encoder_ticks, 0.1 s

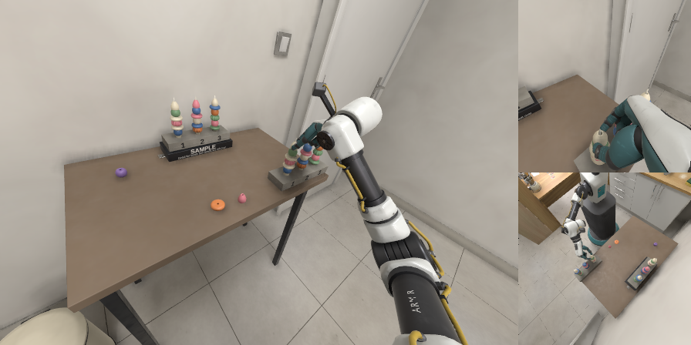R joints 50 60 112 44 -93 79, 581 -469 157, 46 32 -83, 58 -82 0, 11, tips 15 29 124, 15 64 125, 7 45 62, -10 43 56, -22 42 51. Torso joints 138. Base. Head -32 24. Camera 206 -54 431, 64 -49 -60, -51 -85 14
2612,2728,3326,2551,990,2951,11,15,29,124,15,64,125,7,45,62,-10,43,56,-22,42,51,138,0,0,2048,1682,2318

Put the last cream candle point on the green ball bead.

2613,2728,3326,2551,989,2951,10,15,28,124,15,64,125,7,45,62,-10,43,56,-21,41,51,138,0,0,2048,1681,2318
